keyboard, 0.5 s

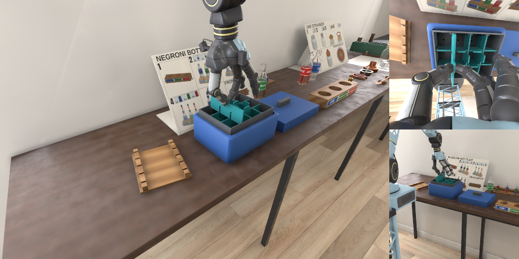R 91 273 567, 9 99 10, 80 -13 58, 0, tips 0 -11 175, 30 95 176, 0 9 178, -30 95 176. Camera 452, -2 56 83, 100 3 0

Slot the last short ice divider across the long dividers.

> a1 f2 w1
